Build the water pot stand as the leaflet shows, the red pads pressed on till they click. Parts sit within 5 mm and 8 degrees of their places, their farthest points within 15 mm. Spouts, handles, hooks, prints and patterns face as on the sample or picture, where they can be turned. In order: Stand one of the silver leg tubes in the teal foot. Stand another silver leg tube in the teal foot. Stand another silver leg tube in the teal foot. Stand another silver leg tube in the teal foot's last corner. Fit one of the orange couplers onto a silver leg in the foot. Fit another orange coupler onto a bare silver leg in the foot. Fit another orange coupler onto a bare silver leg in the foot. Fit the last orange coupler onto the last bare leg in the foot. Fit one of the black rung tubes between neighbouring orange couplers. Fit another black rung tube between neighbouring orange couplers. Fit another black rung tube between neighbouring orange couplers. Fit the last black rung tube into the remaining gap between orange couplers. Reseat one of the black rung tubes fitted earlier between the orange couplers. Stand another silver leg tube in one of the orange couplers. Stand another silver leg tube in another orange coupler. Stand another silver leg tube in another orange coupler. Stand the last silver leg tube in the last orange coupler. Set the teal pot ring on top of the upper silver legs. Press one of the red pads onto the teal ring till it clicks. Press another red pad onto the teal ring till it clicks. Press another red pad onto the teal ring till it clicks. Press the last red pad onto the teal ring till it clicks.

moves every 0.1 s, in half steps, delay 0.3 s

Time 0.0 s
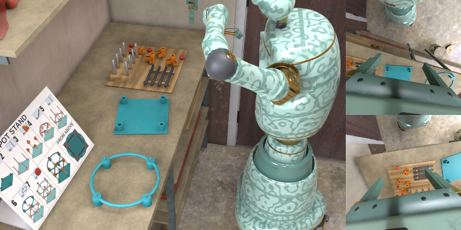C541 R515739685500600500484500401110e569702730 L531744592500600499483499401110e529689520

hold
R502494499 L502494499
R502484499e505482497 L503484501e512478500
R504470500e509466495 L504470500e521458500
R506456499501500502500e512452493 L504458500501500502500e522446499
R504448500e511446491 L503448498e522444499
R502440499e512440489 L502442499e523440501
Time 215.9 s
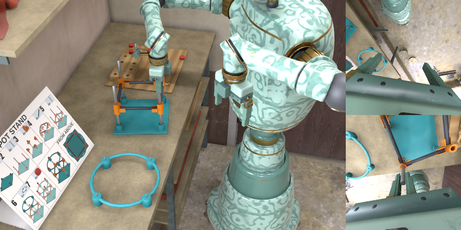C541 R479757577498600500516500599012e475698649 L537716496500600500557500418110e594663452

R499506503
R499500503
R501498502
R501498502500500500522
hold
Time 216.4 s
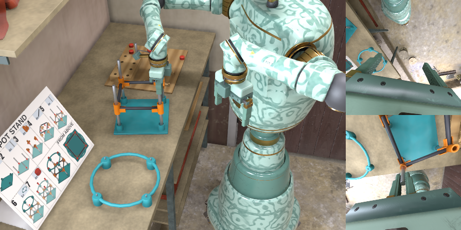C541 R479758577498600500516500599011e475698649 L537716496500600500557500418110e594663452

hold
hold
R502496499
R502484499
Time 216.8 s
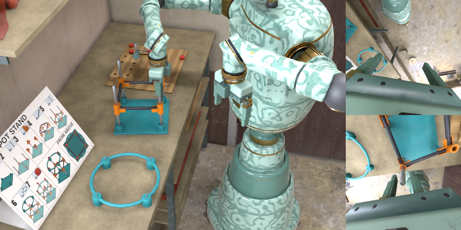C541 R479758578499600500516500599033e475698650 L536716496500600500557500418110e594663452

R501468502
R501452502500502500500
R499446507501504502500
R493454532504512502500
R483468563505518504500
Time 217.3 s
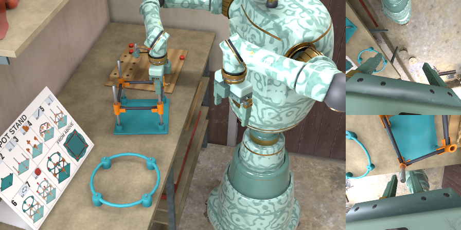C541 R479755578499600500516500599033e475696650 L536716496500600500557500418110e594663452

R475494590506524506500
R473516603506526506500
R471526606506526506500
R470526605506524506500
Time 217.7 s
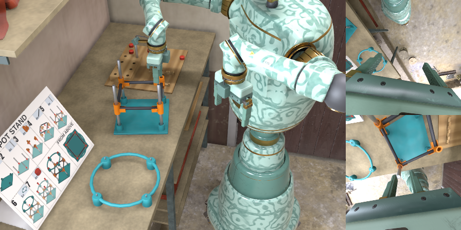C541 R477746584497600502524499597033e477691655 L536716496500600500557500418110e594663452

R472526604507524508500
R473526605507526508500
R472526608507526508500
R471526606506526506500
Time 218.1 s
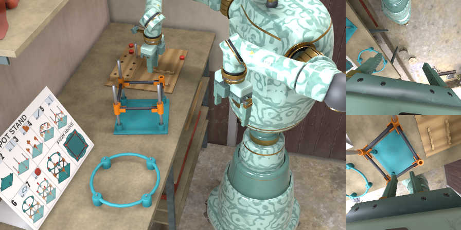C541 R471750605493600507541497591033e484693674 L536716496500600500557500418110e594663452

R471526606507526508500
R471526606507526508500
R473524605507526508500
R471526606506526506500
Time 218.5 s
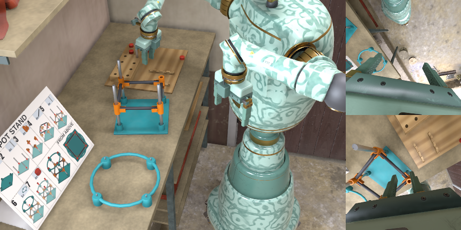C541 R465755627490599512557496582033e495695689 L536716496500600500557500418110e594663452

R471526606507526508500
R471526606507524508500
R471524606507526508500
R472524604506526506500
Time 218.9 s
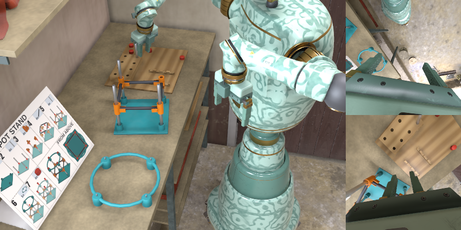C541 R459761650489598518572496569033e507698699 L536716496500600500557500418110e594663452

R472524604507526508500
R472526604507524508500
R474524600507524508500
R474522588504522507500
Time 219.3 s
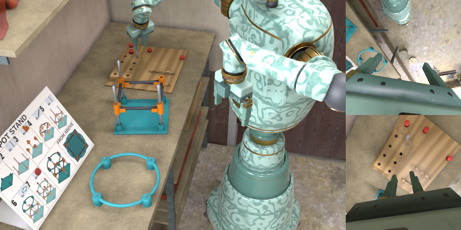C541 R454766672488596524584497555033e515698704 L536716496500600500557500418110e594663452

R481520564503516505500
R490516538502510503500
R496510516
R497506506501502502500
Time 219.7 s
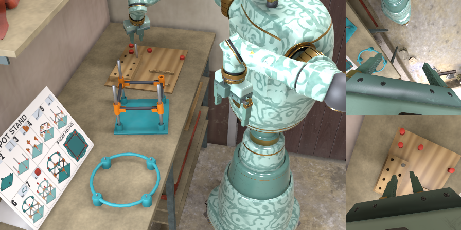C541 R448772693488595530592499540033e518699706 L536716496500600500557500418110e594663452

hold
hold
hold
hold
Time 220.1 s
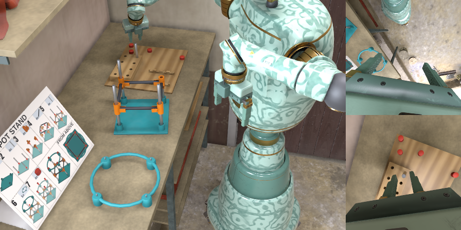C541 R447774698488594532594500535033e518699705 L536716496500600500557500418110e594663452

hold
R501498497
hold
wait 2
R500512500
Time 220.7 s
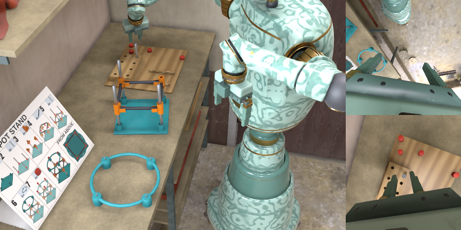C541 R447774698488594532594500535033e518699705 L536716496500600500557500418110e594663452

R500524500
R500534500
R502538499
R502536499
R502530499500502500500
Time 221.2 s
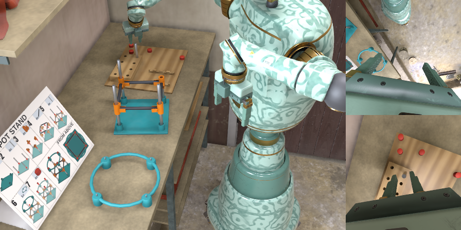C541 R447777698488594532594500535033e517699705 L536716496500600500557500418110e594663452

R500516500
hold
hold
R502498499500500500466
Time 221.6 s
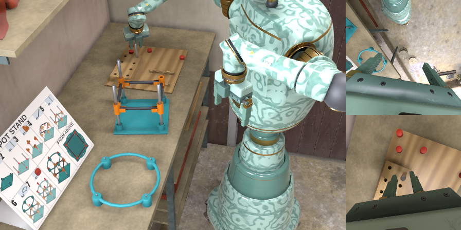C541 R447785698488594532594500534033e514701704 L536716496500600500557500418110e594663452

hold
hold
hold
R501496502
R501482502
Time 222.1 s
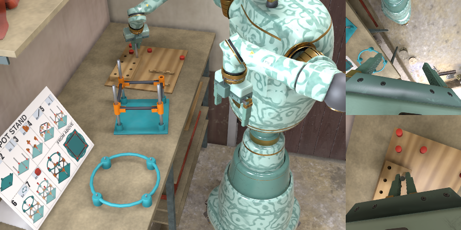C541 R447785698488594532594500534011e514701704 L536716496500600500557500418110e594663452

R500466500
R500450500
R501442495
R509434476501506502500
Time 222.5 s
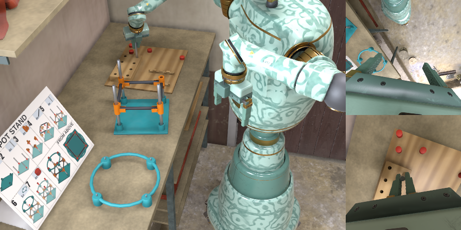C541 R447782698489594532594500534011e515701704 L536716496500600500557500418110e594663452

R520432454502514499500
R531438429502518499500
R537446412500518500500
R540452404499518498500
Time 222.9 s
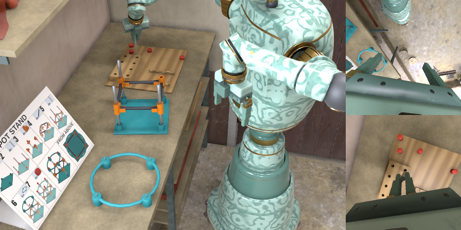C541 R448770695489594532595501532011e518699706 L536716496500600500557499418110e594663452

R539454402499518498500
R539454402499518498500
R540454404499518498500
R540458401501518497500e445490464
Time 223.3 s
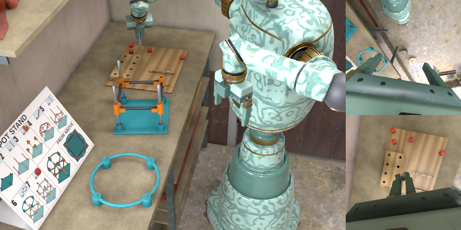C541 R455759677493594534598500519011e516698704 L536716496500600500557499418110e594663452

R541464398502518499500e441488458
R542470396500518500500e438486448
R542476393499518498500e435478438
R542484393499518498500e436470435
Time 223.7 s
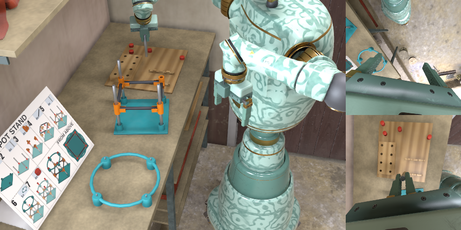C541 R463750657497594535600500507011e507697699 L536716496500600500557499418110e594663452

R543492395499518498500e438478423
R542500400499518498500e444498426
R537504407499516498500e450508425
R529510433499512498500
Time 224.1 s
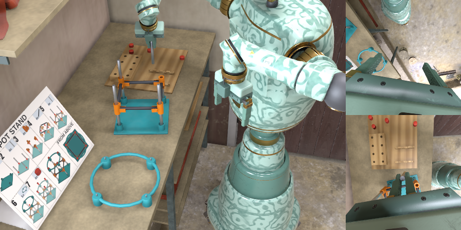C541 R471746635501594535600501494011e494693687 L536716496500600500557499418110e594663452

R518506455500508500500
R510506478
R506502490
hold
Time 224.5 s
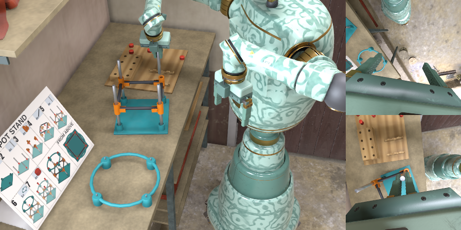C541 R478746618506594534599500484011e483693672 L536716496500600500557499418110e594663452

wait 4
R501500502
hold
R501500502
hold
hold
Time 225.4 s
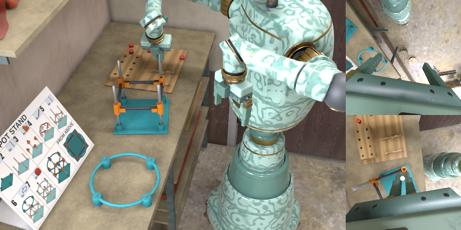C541 R479747616506594534599500483011e482694670 L536716496500600500557500418110e594663452

R500504509
R501512518497502499500
R502518520
R502518515
R500516509
R499514503
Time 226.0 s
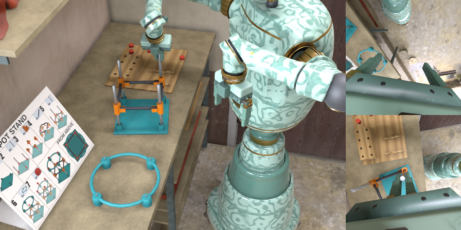C541 R479748618506594534599500483011e483695672 L536716496500600500557500418110e594663452

R500512500
R502514499
R501522502
R501528502
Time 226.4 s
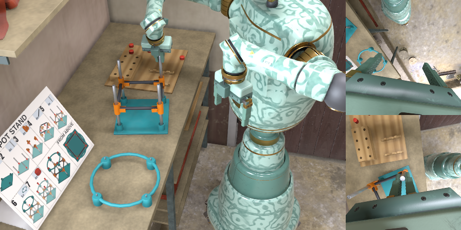C541 R479752620506594533598499483011e484697674 L536716496500600500557500418110e594663452

R499530503
R499532503
R500532504
R500530504
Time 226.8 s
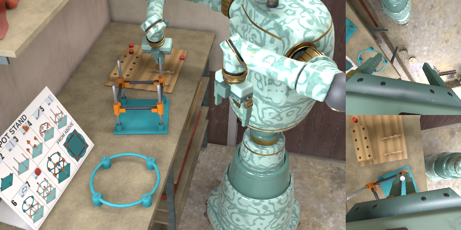C541 R479754620506594534598500482011e484698673 L537716496500600500557500418110e594663452

hold
hold
R499522505
hold
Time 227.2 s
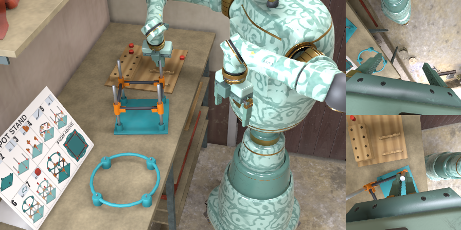C541 R479757620506594534598500482011e484700673 L537716496500600500557500418110e594663452

R499520505
R500510504
R499500503
R499498503
R501498502500500500523
hold
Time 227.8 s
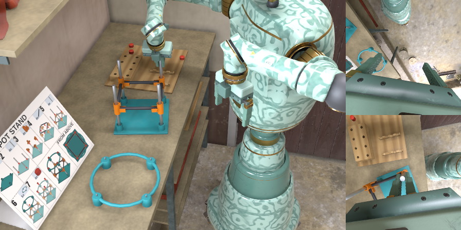C541 R479757620506594534598500483011e484700673 L537716496500600500557500418110e594663452

hold
hold
R500498500
R500484500
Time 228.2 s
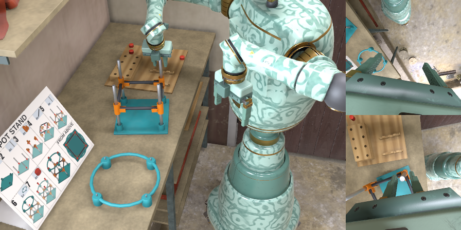C541 R479757620506594533598499483034e484700674 L536716496500600500557500418110e594663452

R500468500
R500452500500498500500
R500446496500496500524
R499444470497488499500
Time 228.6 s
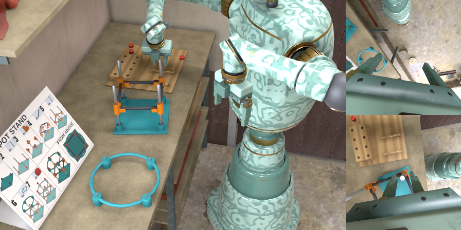C541 R479755620506594533598500483034e484699674 L536716496500600500557500418110e594663452

R496448440497482499500e475460445
R493464412496478498500e468462419
R490480398495476499500
R491492392495476499500
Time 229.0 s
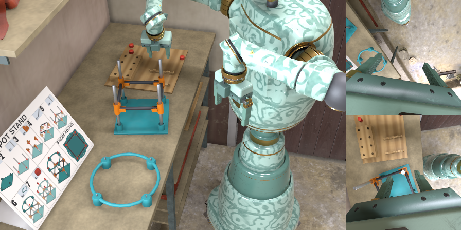C541 R479744616505595532599499488058e483693672 L536716496500600500557499418110e594663452

R490502390495476499500
R491514392495476499500
R491526392493474499500
R492538397494474501500
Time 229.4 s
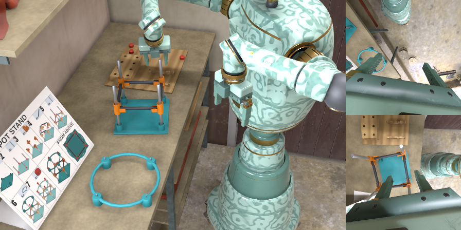C541 R477740595501595530600498505058e477687654 L536716496500600500557499418110e594663452

R492550401494476501500
R493562407493476499500
R493572414493476499500
R492580422493474499500
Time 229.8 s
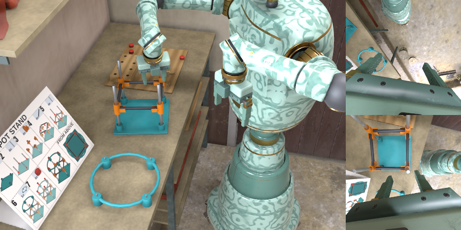C541 R475746573496596527597498523058e474690633 L536716496500600500557499418110e594663452

R492584426493474499500
R493586428493476499500
R493588428493476499500
R494590430493474499500
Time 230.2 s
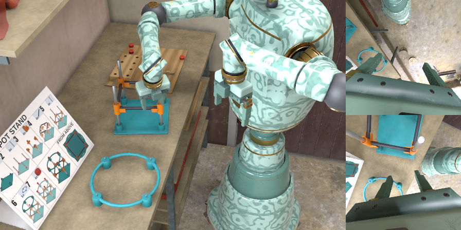C541 R473760556493597523592498540058e476698617 L536716496500600500557499418110e594663452

R495588431495476499500
R495584434496478500500
R494574441494478501500
R495558459494484501500
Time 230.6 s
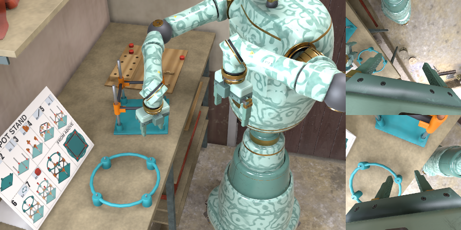C541 R472778541491598517583498555058e481709604 L536716496500600500557499418110e594663452

R497538479496490500500
R500522491
R501510497498498501500
hold
